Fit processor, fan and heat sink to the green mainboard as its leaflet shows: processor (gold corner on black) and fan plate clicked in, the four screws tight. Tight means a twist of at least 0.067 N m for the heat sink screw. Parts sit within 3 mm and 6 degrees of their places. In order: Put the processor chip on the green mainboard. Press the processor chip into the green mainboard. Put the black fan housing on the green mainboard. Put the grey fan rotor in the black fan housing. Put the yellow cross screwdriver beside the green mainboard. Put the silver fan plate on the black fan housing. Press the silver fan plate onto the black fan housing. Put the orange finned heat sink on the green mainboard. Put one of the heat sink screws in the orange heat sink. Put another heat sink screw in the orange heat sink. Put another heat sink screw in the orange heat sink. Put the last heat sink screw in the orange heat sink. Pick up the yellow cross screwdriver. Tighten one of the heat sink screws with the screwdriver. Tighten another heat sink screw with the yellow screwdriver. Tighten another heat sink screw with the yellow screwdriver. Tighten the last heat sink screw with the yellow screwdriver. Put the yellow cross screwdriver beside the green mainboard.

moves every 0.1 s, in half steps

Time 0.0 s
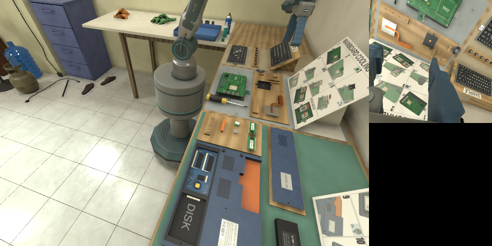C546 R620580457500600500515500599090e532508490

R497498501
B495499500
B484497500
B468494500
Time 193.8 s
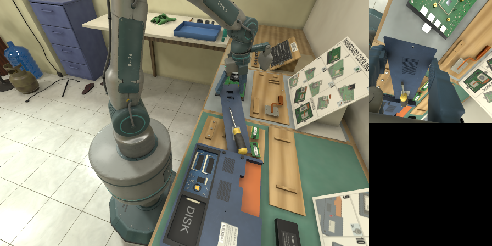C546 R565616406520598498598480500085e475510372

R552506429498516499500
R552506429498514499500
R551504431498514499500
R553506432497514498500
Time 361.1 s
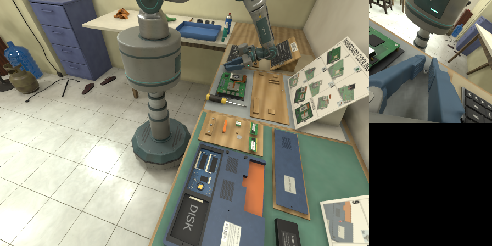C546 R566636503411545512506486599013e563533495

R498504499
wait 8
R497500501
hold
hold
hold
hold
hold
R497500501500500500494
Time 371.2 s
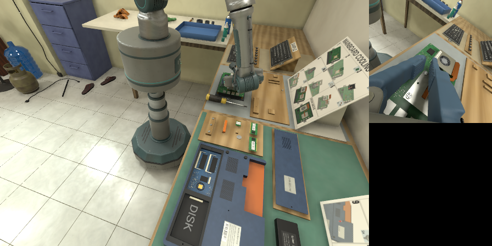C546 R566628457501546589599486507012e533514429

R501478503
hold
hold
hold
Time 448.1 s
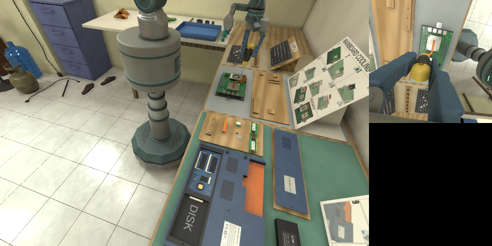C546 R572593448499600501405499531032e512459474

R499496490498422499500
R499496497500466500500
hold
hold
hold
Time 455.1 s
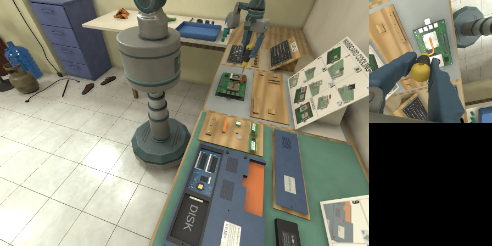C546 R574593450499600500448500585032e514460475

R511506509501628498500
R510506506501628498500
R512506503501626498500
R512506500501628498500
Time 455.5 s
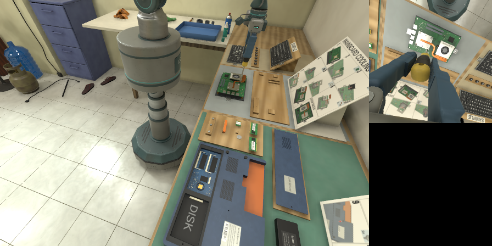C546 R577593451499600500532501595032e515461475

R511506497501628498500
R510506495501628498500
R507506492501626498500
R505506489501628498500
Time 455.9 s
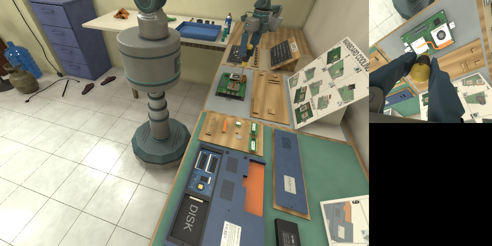C546 R579593450498600500593502536032e517462475

R501506487501628498500
R498506487499628497500
R496506488499628497500
R493506489498628499500
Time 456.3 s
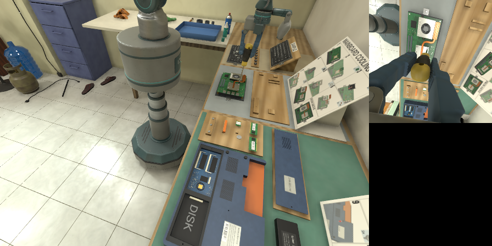C546 R580593447499600500587501451032e517462473

R490506489500628500500
R487506490500628500500
R483506494498628499500
R483504497498620499500
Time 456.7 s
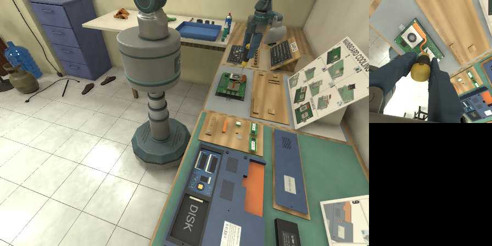C546 R578593444499600501518501402032e516462472

R488500500500578500500
R495496501500526500500
R502494504500458500500
R508492507500408500500
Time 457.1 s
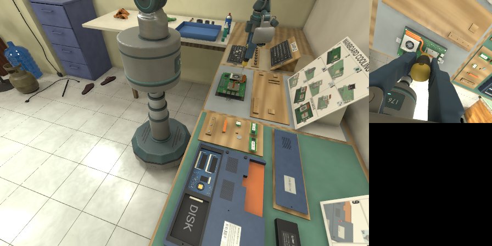C546 R577593444500600500495500400032e515462472

R511494509500380500500
R510496511500374500500
R506498513501374498500
R505496515501374498500
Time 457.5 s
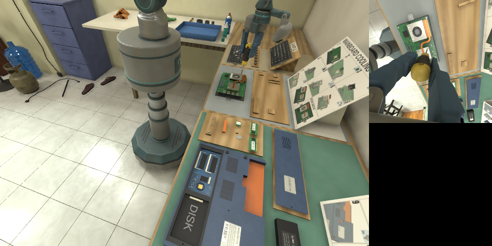C546 R579593446499600500572501430032e517462473

R501496517501376498500
R499496518500374500500
R495498516500374500500
R492498514502374501500
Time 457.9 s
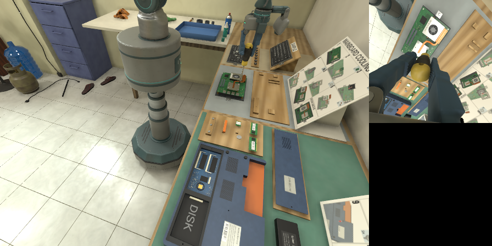C546 R580593449500600500600500510032e516462474

R488498512502374501500
R487496511502374501500
R485496510501374498500
R484496507500374500500
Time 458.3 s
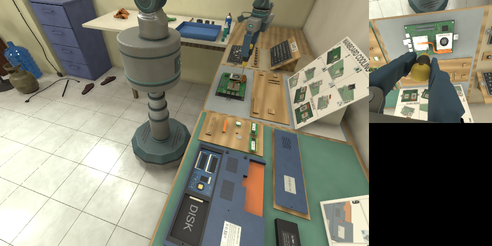C546 R577593451499600501556500583032e515461475

R483498501500374500500
R484498500500374500500
R484498495500374500500
R485496493500374500500
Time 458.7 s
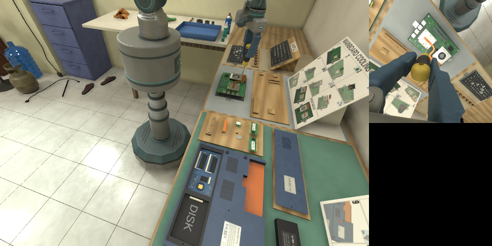C546 R574593451500600501473499596032e514460475

R487496490500374500500
R490498489500374500500
R494498487498374499500
R497498486498382499500
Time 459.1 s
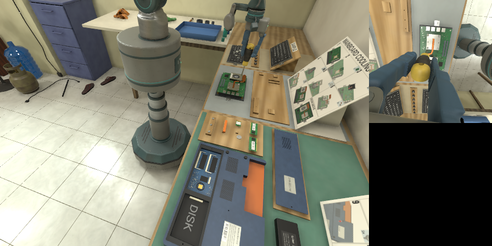C546 R573593448499600501409499541032e513459474

R498496492498422499500
R498496499499466502500
R499496502
R499498502500500500500
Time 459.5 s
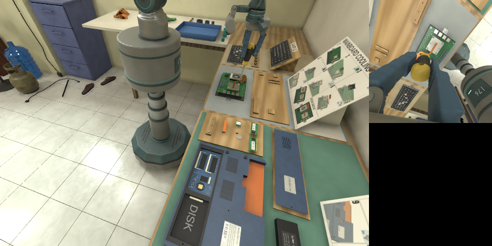C546 R573593447499600500400499506032e513460474

hold
hold
hold
R497496501
R497498498
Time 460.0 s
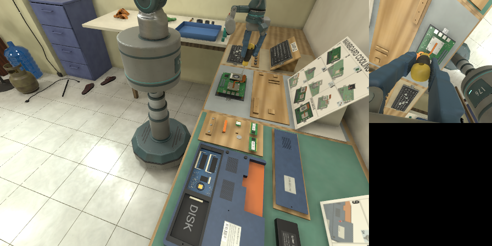C546 R573593447499600500400499507032e513460474

R497500498
R498502499500498500500
R499504502
R498506503500508500500
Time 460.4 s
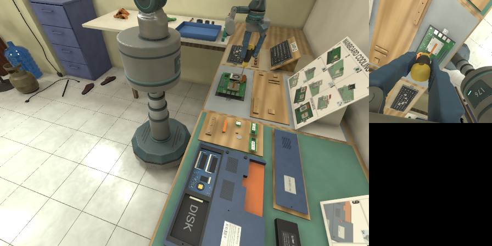C546 R573594446499600501400499506032e513460473

R498504508500550500500
R498500515501594498500
R500500519501620498500
R503500518501626498500
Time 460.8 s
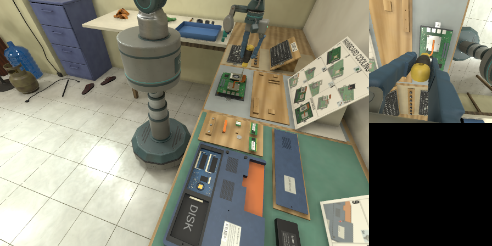C546 R573594448499600500417499556032e514460474

R507500516500626500500
R510500515500626500500
R512500512501626498500
R512500507501626498500
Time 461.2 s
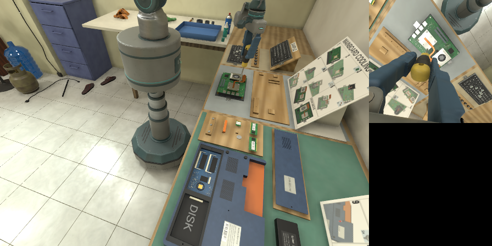C546 R575594451499600499490501599032e515460475

R514498504502626497500
R513500501501626498500
R514500497501626498500
R513498494501626498500
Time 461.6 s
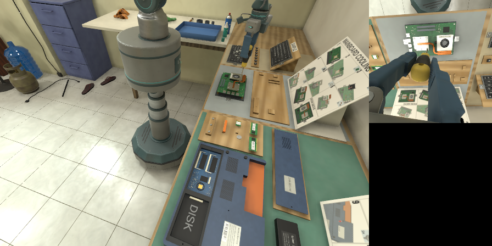C546 R578594451498600500570501572032e517461475

R511498490501626498500
R506498490499628497500
R503498488499628497500
R501498487498626499500
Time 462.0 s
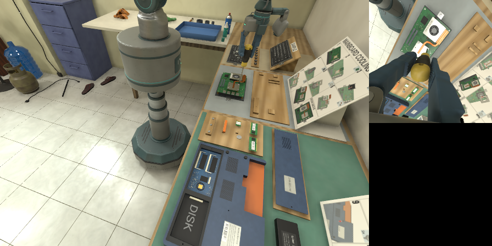C546 R580594449499600501600501492032e518462474

R498500485498626499500
R494498487498626499500
R491498488498626499500
R487498490500626500500
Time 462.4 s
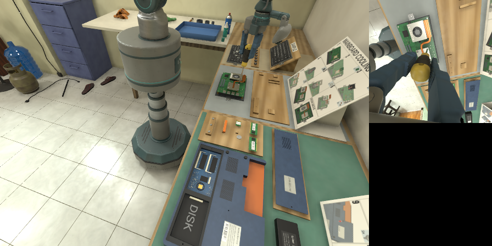C546 R579594446500600501558501418032e517463472

R485498493500626500500
R483498497499618502500
R488494500499578502500
R495488501501524503500
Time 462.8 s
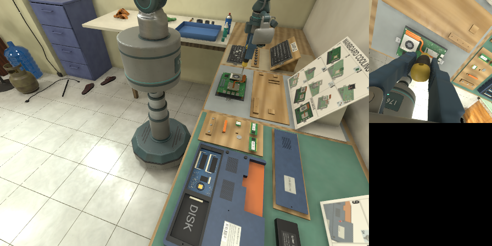C546 R577594444500600500485500401032e516462472

R502488504501456503500
R510490506500406500500
R514496508501380498500
R512496512501374498500
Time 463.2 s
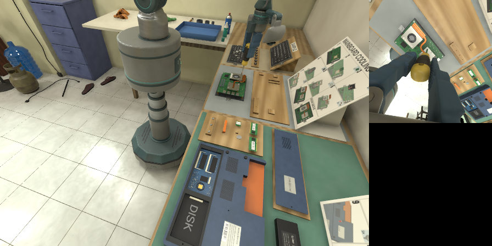C546 R578593445499600500535501406032e516462472

R506498513501374498500
R504496516501374498500
R501496517501376498500
R499496518500376500500
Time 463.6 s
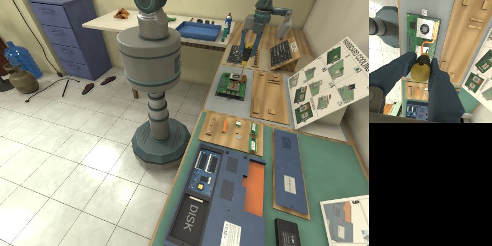C546 R580593448500600501594501467032e517462473

R495498516500374500500
R491498515500374500500
R487498513503374499500
R487496511502374501500
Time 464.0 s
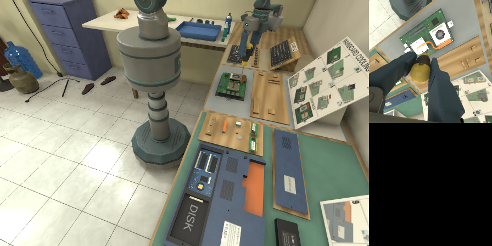C546 R579593450500600501586500551032e516461475

R484496507500374500500
R482496506500374500500
R482496503500374500500
R485498498500374500500
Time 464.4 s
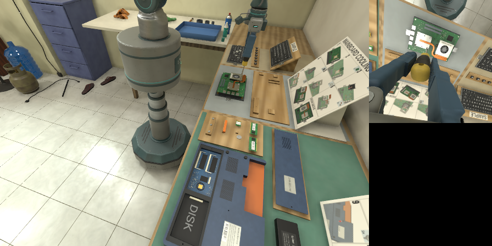C546 R576593451500600501516499599032e514460475

R485498493500374500500
R486498492500374500500
R487496490500374500500
R490496489500374500500
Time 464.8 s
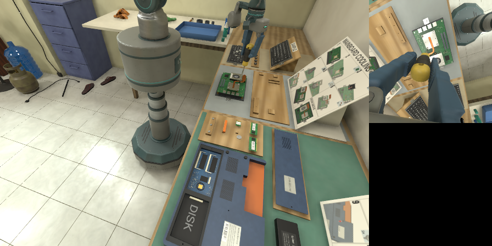C546 R573593450500600501434499576032e513459475

R494496487500374500500
R497498486498380499500
R498498492498422499500
R498498496498468499500
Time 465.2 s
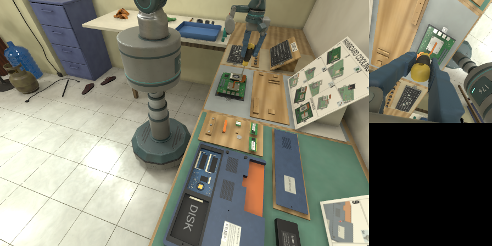C546 R573593447499600501400499509032e513460473

hold
hold
R498496503500498500500
hold
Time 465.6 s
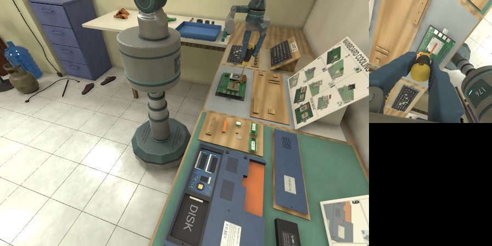C546 R573593447499600500400499507032e513459473

hold
hold
R499502502
R499504502
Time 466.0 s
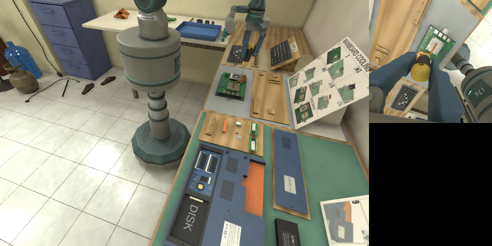C546 R573593447499600500400499506032e513460473

R499506502
R499506502500508500500
R498504508500548500500
R499500513501594498500
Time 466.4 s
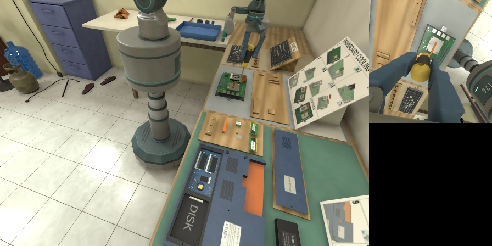C546 R573594448499600500404499526032e514460473

R501500517501622498500
R504500516501626498500
R508500514500626500500
R509500512500626500500
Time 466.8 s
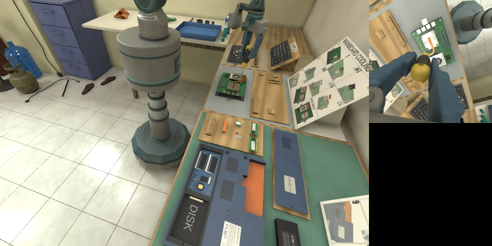C546 R574594450499600500458500591032e514460475

R511500509501626498500
R513500506501626498500
R512500503501626498500
R514500499501626498500
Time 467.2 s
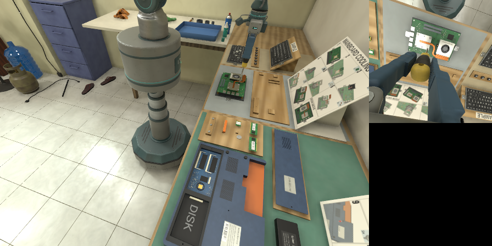C546 R577594451498600500543501590032e516461475

R512500496499626497500
R511500493501628498500
R508500491499628497500
R505500489499626497500
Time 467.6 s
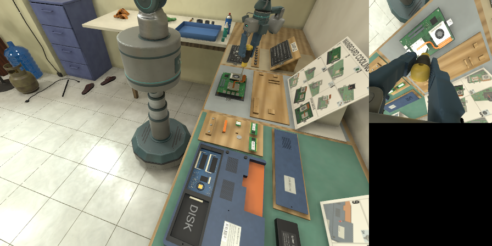C546 R579594449498600500597501524032e518462474

R503500488499626497500
R499500486499626497500
R497500486498626499500
R494500487498626499500
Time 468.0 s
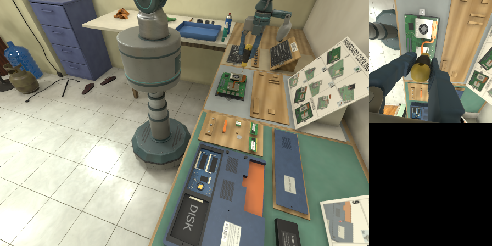C546 R580594446499600501581501442032e518463473

R490500489498628499500
R487500490498628499500
R484500492500626500500
R484500495500618500500
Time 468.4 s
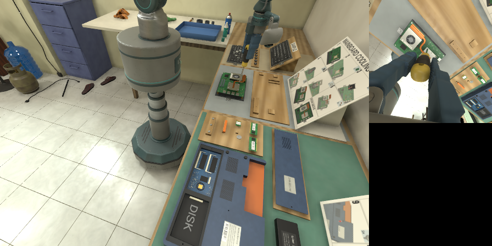C546 R577594444500600501507501400032e517462472

R488494500500578500500
R495490501500524500500
R502488504500456500500
R509492505500406500500
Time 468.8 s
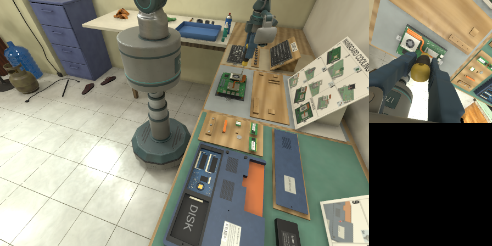C546 R577593444500600501504501400032e515462472

R511494509500380500500
R510496511500376500500
R508496514501376498500
R505498515501374498500
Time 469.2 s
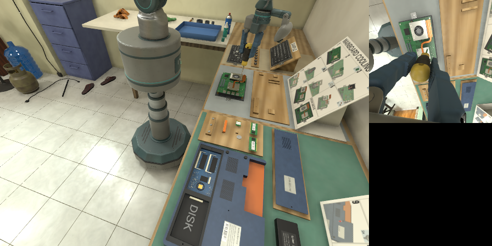C546 R579593446499600501578501438032e517462473

R502498515501374498500
R498498515500374500500
R494496517500374500500
R492496516500374500500
